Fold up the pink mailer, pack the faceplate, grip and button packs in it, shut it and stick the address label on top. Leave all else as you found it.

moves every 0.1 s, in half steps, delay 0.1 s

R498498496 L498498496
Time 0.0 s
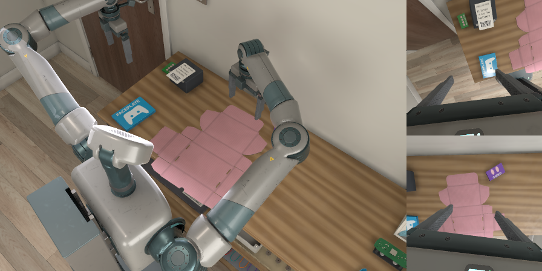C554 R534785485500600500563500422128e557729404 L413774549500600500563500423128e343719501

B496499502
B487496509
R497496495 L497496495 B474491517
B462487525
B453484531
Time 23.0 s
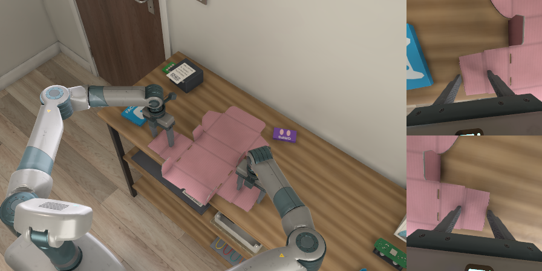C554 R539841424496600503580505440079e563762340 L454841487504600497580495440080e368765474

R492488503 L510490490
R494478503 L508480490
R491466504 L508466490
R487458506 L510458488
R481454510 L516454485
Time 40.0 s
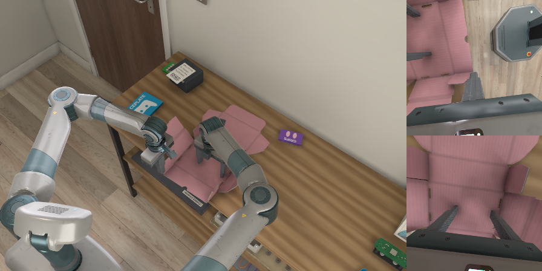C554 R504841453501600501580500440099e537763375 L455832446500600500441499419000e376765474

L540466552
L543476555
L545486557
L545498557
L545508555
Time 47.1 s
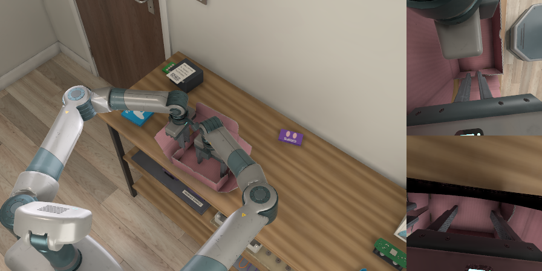C554 R503841453500600500581500441099e537763376 L477827473505600507442509419019e389763472

hold
hold
R503470495497498496490
R503412495497496496479
R503362495 L498516500
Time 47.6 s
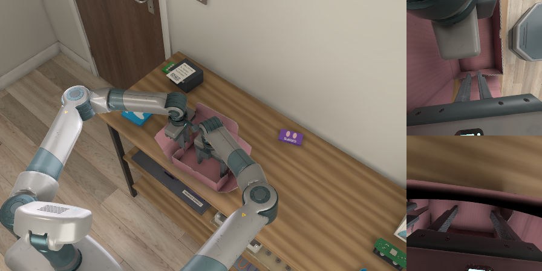C554 R503841453500600500581500441090e537763376 L477827473506599508442511419019e388763472

R503336495500498500489
R517350483
R539370468500500502493
R570408449
R597444429500500500493
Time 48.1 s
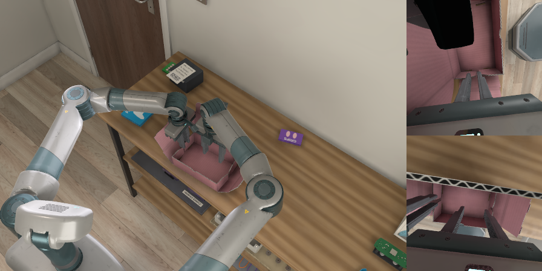C554 R506814451501600500582499442060e539747372 L477827473507599508442511419019e388763472

R615472418
R622482412500500500493
R622488411
R622492411500500502500e565500399
R619506415
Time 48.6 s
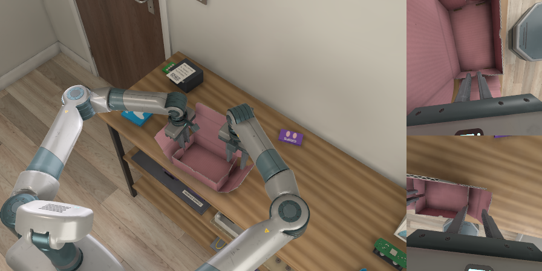C554 R528806435501600501582500442046e553744354 L477827473506599508442511419019e388763472

R610526421498500502509
R586566437
R559596457
R532586476
R514552489500500498500
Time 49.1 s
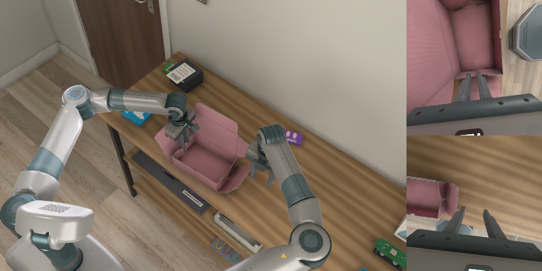C554 R548813421499600500582501442055e563749337 L477827473506599508442511419019e388763472

hold
hold
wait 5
R498500502
hold
hold
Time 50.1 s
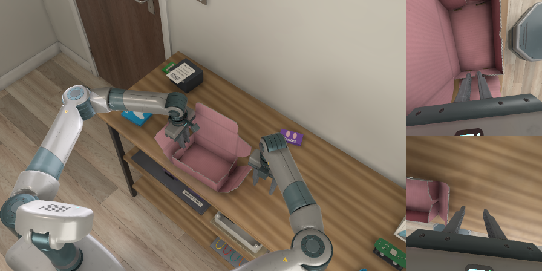C554 R550820420500600500582500442055e564753336 L477827473506599508442511419019e388763472

hold
R469496522505500507505
R439490544508500513500
R419478558511500516500
R415470560511500516500
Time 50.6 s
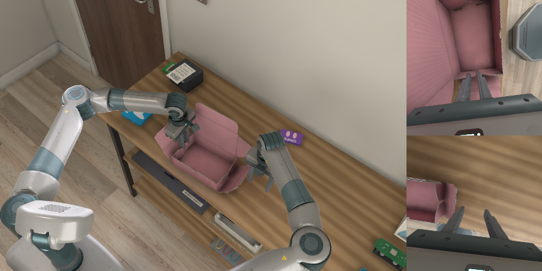C554 R544819424496600503582505443060e564753338 L477827473506599508443511419019e388763472

R414472561511500516500e478494545
R412480561511500514500e476500547
R417488558508500511500e474498547
R428496550e473502550
R439508542e473508550
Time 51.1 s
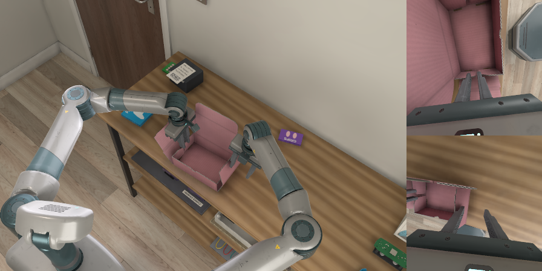C554 R528815436487599510581516443060e559753346 L477827473506599508442510419019e388763472

R448520536
R457534530
R464544525
R473550517
R478552514
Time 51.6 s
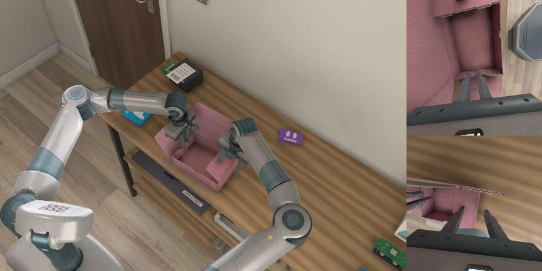C554 R518821442486599510580517443059e555755354 L477827473506599508442510419019e388763472

R480550514497500494500
R478548514492500487500
R482548511489500482500
R489548506486500480500
R500542500489500482500
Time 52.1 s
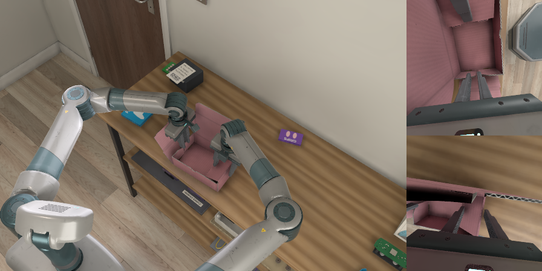C554 R514830445492600506581509443060e550759361 L477827473506599508442511419019e388763472

R509536494489500486500
R513532492
R511532492497500496490
R511528492500500498500
R512524490500500498490
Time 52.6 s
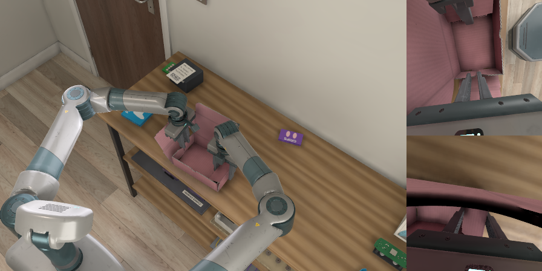C554 R515837445500600500582501442054e547761366 L477827473507599508442511419018e388763472

R518516487500500498490
R518506487500500500472
R516496487
R512492490500500500490
R511492492500500500490
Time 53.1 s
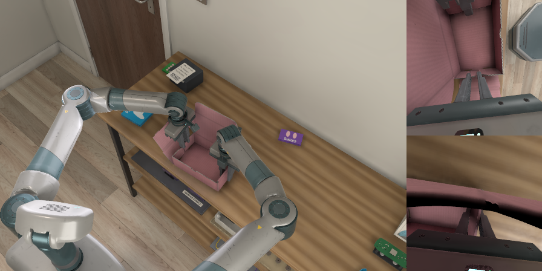C554 R518840443500600500582500442020e548762364 L477827473506599508442511419019e388763472

R509492494500500500490
R507494495500500500491
R505496495500500500492
R504500497500500500493
R504506497500500500494
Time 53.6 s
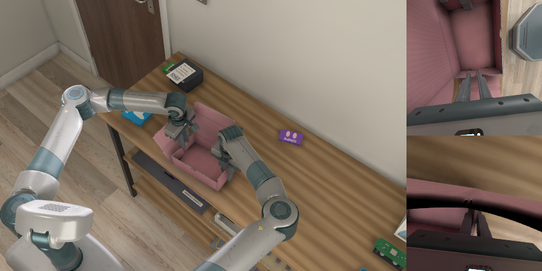C554 R519840442500600500582500442012e549762363 L477827473506599509443511419019e388763472

R502512498500500498494
R502514498500500498494
R502518498
R502518498
R502518498
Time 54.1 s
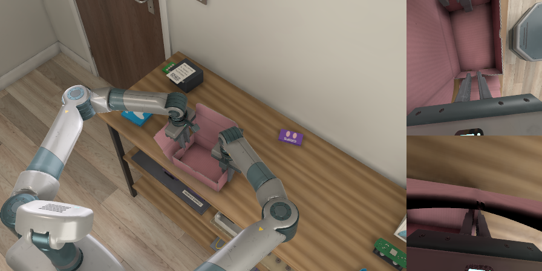C554 R519841442500600501581501442010e549763363 L478827473507599509442511419019e388763472

hold
hold
hold
R500522498
R500526498
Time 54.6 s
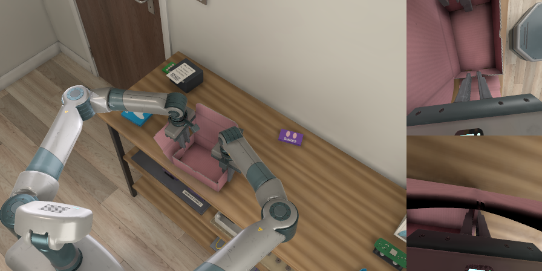C554 R519841442500600500581500442009e549763363 L478827473507599509442511419019e388763472

R500528498
hold
hold
L496502499
L493484495496498503500
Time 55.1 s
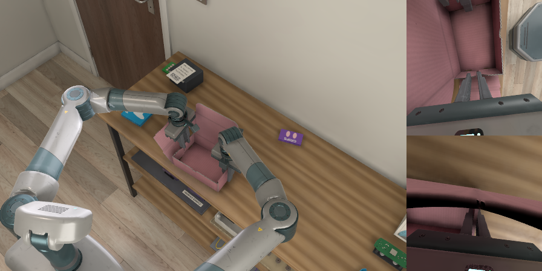C554 R519841442500600501581500442009e549763363 L478827473507599509442511419018e388763472

Re498514502 L491454475489488498500e492474501
L492426457480474493500
L504430444467452484497
L517456440453432476494
L530482442444418472500
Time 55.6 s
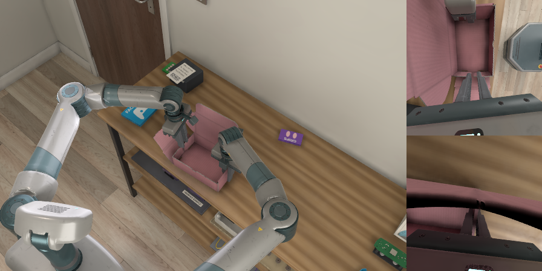C554 R519841442500600501581500442009e549763363 L477817466511599499457504410014e386759473

L537494444440412470497
L539500446437410469500e436562504
L542500450437410469500e427564501
L542498452437410469500e422566498
L543498456439410468497e422568494
